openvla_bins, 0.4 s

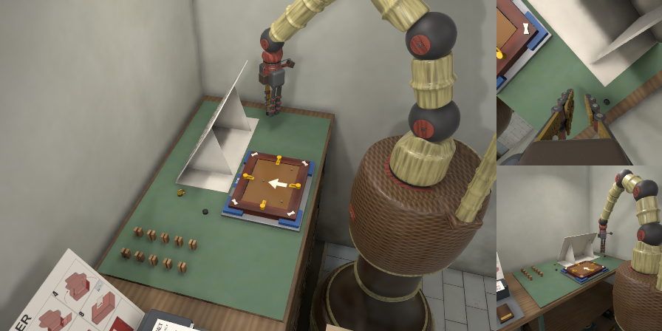R 88 -216 1559, 3 73 68, -56 -56 62, 24. Base. Camera 1035, -3 -72 -69

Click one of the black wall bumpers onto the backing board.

123 103 192 131 170 169 45 128 128 128
